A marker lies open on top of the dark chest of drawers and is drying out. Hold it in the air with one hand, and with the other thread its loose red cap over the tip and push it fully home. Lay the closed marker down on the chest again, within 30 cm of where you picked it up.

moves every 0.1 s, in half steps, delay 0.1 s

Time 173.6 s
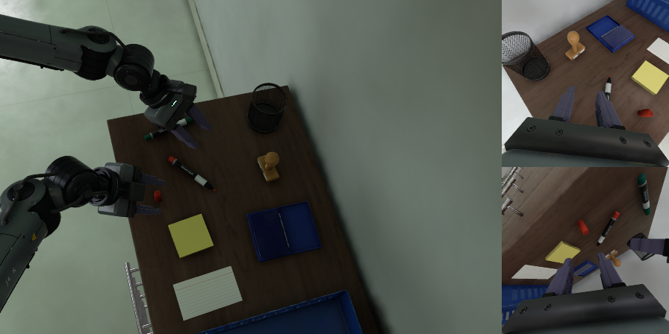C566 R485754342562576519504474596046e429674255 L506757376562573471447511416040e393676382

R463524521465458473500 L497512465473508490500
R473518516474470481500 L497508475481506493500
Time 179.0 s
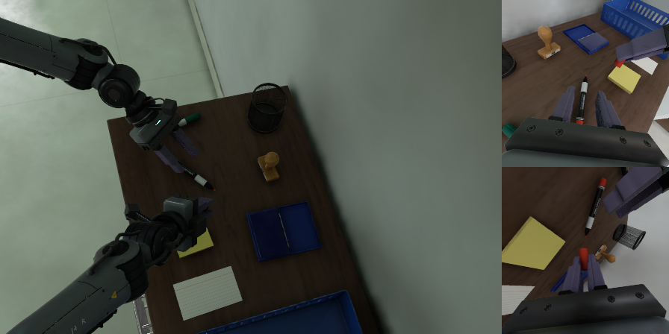C566 R511758339547568556498437578014e443667248 L501765365565561455442500418040e396675384

L519540489
L515530488
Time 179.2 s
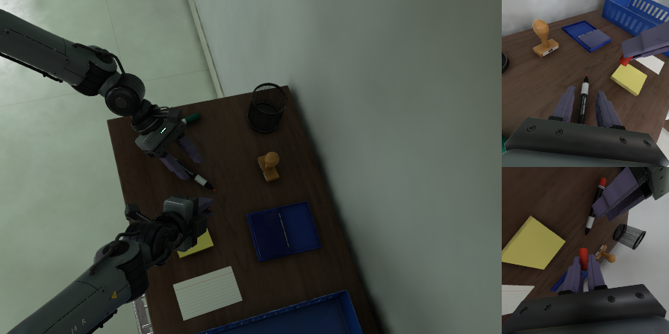C566 R511758339547568556498437578014e443667248 L504770363565561455442500418040e408672389

L506518494e586460543
L500510500e558468532
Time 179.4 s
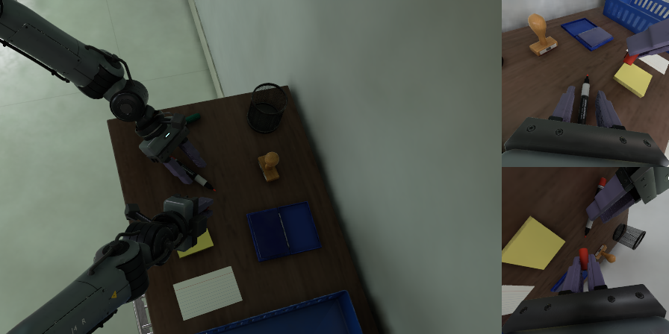C566 R511758339547568556498438578014e443667248 L505772362565561455442500418040e417667394

hold
hold
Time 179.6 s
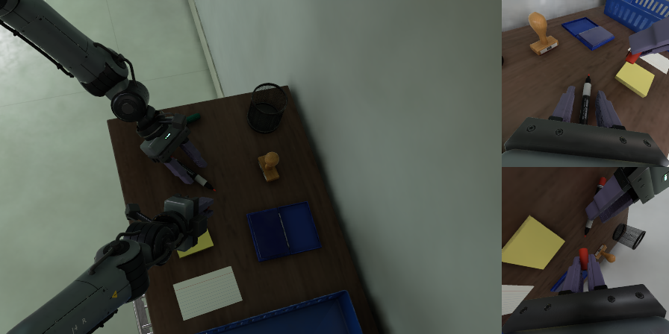C566 R511758340547568556498437578014e443667249 L505773363565561455443500418040e420666395

L498500499500500500460
L501500498
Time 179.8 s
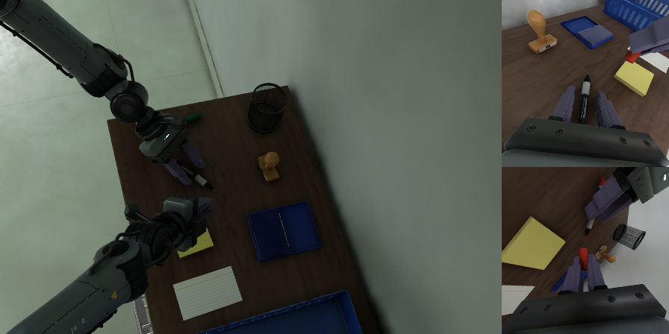C566 R511758339547568556498438578014e443667248 L505773362565561455442500418040e420666395

hold
hold
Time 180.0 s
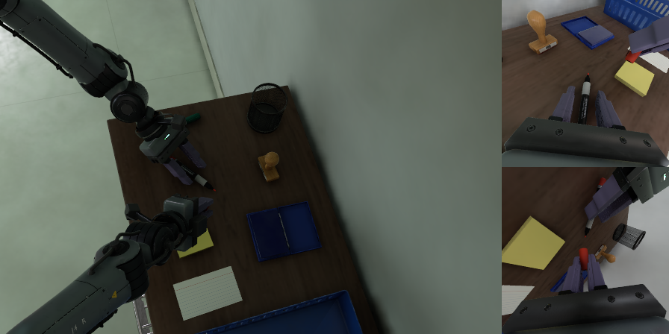C566 R511758339547568556498437578014e443667248 L505773362565561455443500418040e420666395

hold
hold
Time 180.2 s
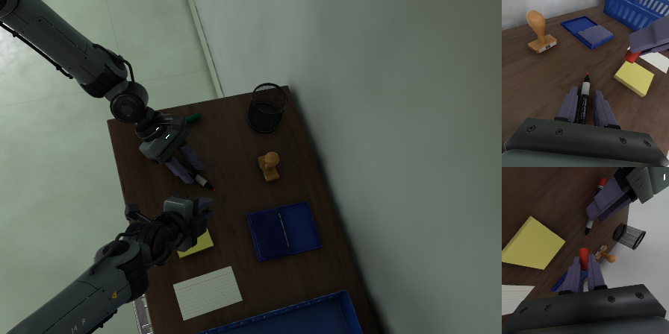C566 R511758339547568556498437578014e443667248 L505773362565561455443500418016e420666395

hold
hold
